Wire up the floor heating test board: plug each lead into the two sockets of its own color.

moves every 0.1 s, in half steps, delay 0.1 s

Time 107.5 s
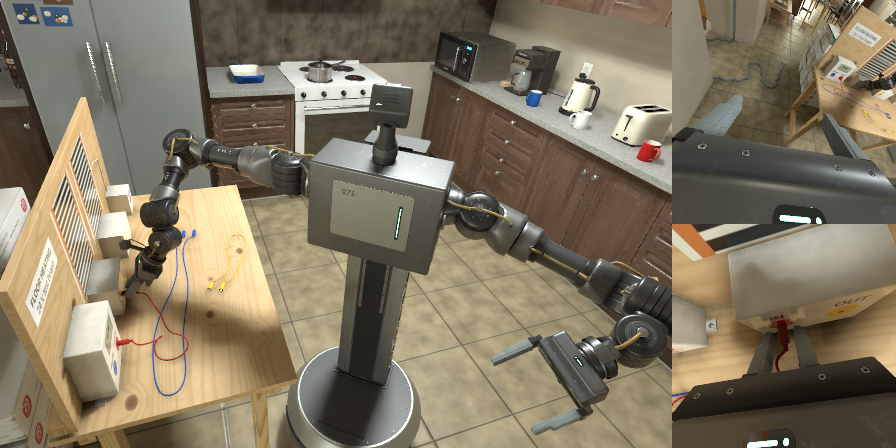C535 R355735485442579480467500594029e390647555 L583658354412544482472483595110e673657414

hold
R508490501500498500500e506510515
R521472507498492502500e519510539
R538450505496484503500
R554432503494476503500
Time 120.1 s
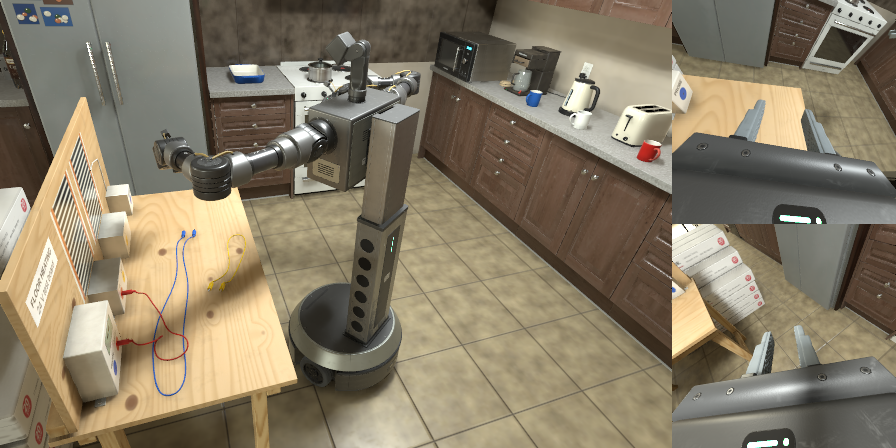C535 R479684760416553515517500599029e598641764 L374683598495551586599491512044e426639496

R498500500 L489594438493494507500
L490596436493494505500
L492594437495496505500
L493594439496496503500
L493592441496496503500
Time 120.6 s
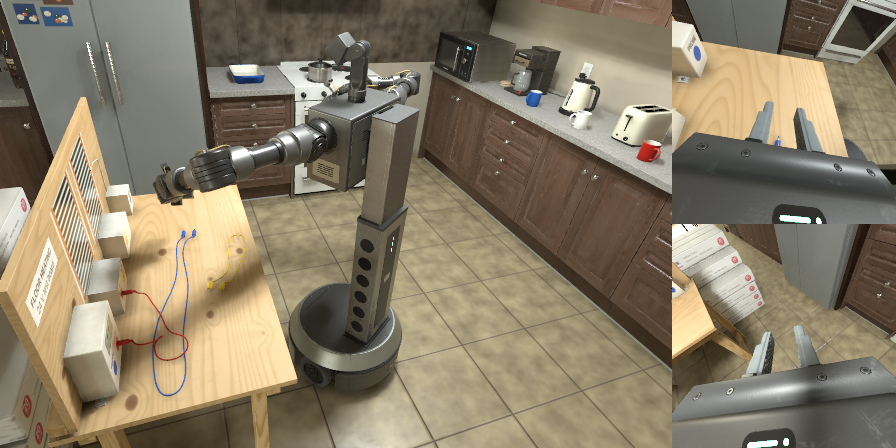C535 R479684760416553515517500599029e599642764 L372707582488555582599497516030e428633495

L495592445496496503500
L494588463496496503500
L494580483
L496566503
L496546514
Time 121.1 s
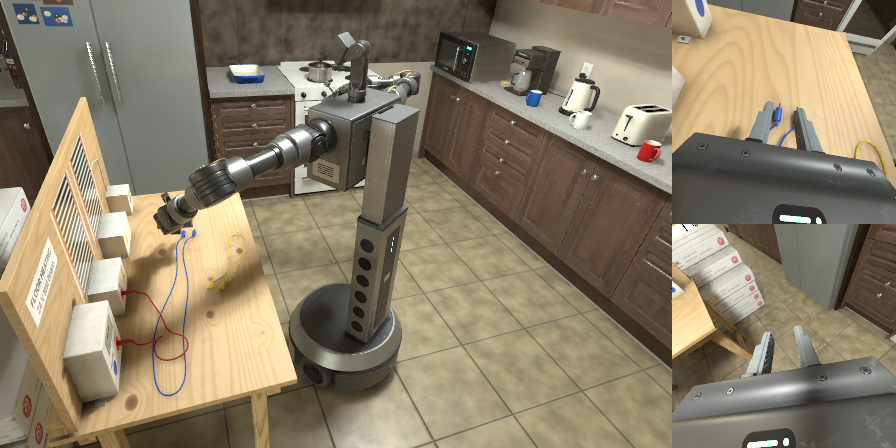C535 R479684760416553515517500599029e598642764 L370730572485557580598500519030e427644496

L497524512
hold
hold
hold
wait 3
L499518510
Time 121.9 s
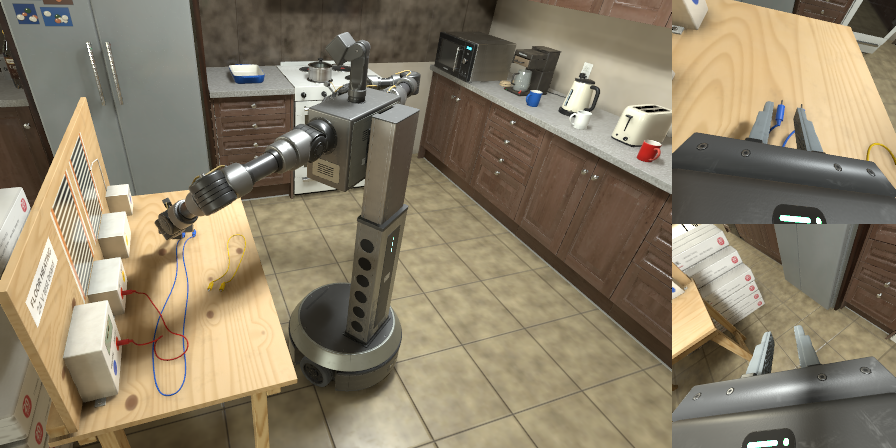C535 R479684760416553515517500599029e598642764 L370735574484558580598500519030e426651497

L496536520
L495542522
L494536513
L497530510
L499524506498498500500
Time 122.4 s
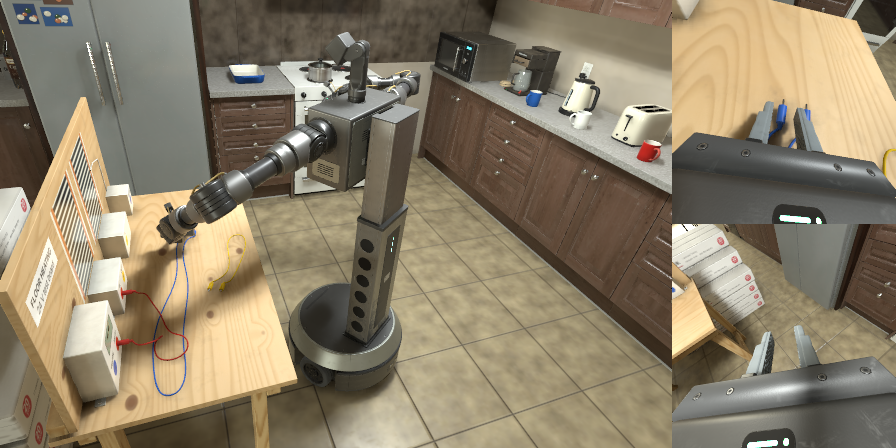C535 R479684760416553515517500599029e598642764 L369742577484557580598500519030e425660499

L502514502
hold
hold
L500500500
L500500500500500500470
hold
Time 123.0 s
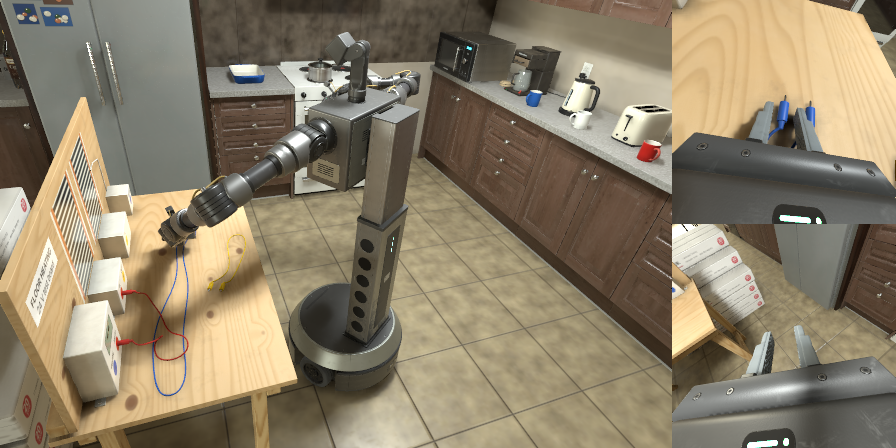C535 R479684760416553515517500599029e598642764 L369746578484558580598500520030e425663500

hold
hold
hold
hold
L498488500500496500500
L496468500500490500500
